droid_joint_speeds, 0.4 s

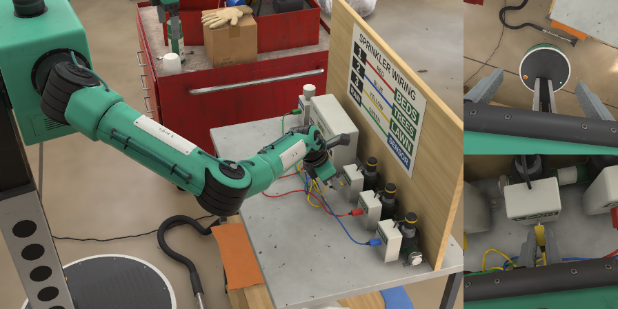R joints 60 51 -80 84 47 -55 55, 714 -380 58, 49 -8 -87, -17 -99 0, 13. L joints 101 39 -80 124 -74 99 -93, 430 122 391, 0 0 -100, 0 -100 0, 110. Torso joints 766. Base. Camera -29 -1411 1167, 30 72 -62, 91 -41 -4

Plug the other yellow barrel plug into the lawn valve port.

[0.02, -0.05, 0.01, -0.10, 0.04, 0.02, -0.07, 1.00, 0.00, 0.00, 0.00, -0.01, 0.00, 0.00, -0.01, 0.00, 0.000, 0.000, 0.000, 0.000]
